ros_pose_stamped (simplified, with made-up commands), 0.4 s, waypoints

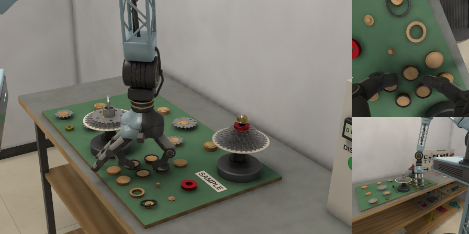R 499 190 42, -1 1 -100, -96 29 1, 45, tips 0 -35 158, 30 124 157, 0 33 160, -30 124 158. Camera 300 -976 740, 22 88 -42, 97 -24 1
pose: {position: {x: 0.4989, y: 0.1898, z: 0.0416}, orientation: {x: 0.598, y: -0.802, z: -0.004, w: 0.001}}
gripper: {position: 0.0450}
thumb: {thumb_x: 0.0000, thumb_y: -0.0354, thumb_z: 0.1577}
index: {index_x: 0.0303, index_y: 0.1242, index_z: 0.1568}
middle: {middle_x: 0.0000, middle_y: 0.0329, middle_z: 0.1600}
ring: {ring_x: -0.0303, ring_y: 0.1236, ring_z: 0.1579}

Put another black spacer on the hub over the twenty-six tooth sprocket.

pose: {position: {x: 0.4979, y: 0.1901, z: 0.0247}, orientation: {x: 0.596, y: -0.803, z: -0.003, w: -0.001}}
gripper: {position: 0.0459}
thumb: {thumb_x: 0.0000, thumb_y: -0.0360, thumb_z: 0.1582}
index: {index_x: 0.0303, index_y: 0.1244, index_z: 0.1566}
middle: {middle_x: 0.0000, middle_y: 0.0330, middle_z: 0.1603}
ring: {ring_x: -0.0303, ring_y: 0.1245, ring_z: 0.1573}
